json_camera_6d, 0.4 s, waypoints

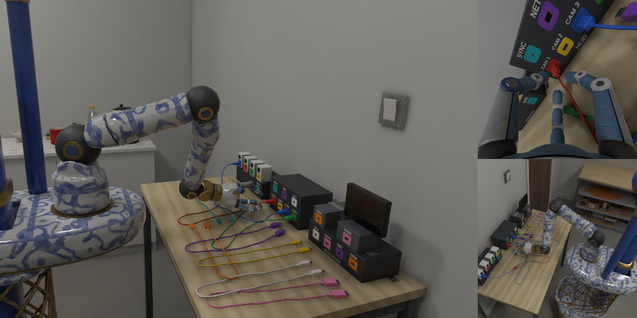R 63 147 1343, 87 21 44, -30 94 14, 31, tips 0 -24 147, 20 12 147, -20 12 147. Base. Camera 547, 4 -96 -27
{"arm": {"position": [0.063, 0.147, 1.343], "rotation": [0.387, 0.253, -0.887, -0.302, 0.943, 0.138], "gripper": 0.031, "thumb": [0.000, -0.024, 0.147], "index": [0.020, 0.012, 0.147], "middle": [-0.020, 0.012, 0.147]}, "base": [0.000, 0.000, 0.000]}

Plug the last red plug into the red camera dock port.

{"arm": {"position": [0.041, 0.126, 1.342], "rotation": [0.506, 0.241, -0.828, -0.329, 0.941, 0.073], "gripper": 0.033, "thumb": [0.000, -0.024, 0.146], "index": [0.021, 0.012, 0.146], "middle": [-0.021, 0.012, 0.146]}, "base": [0.000, 0.000, 0.000]}
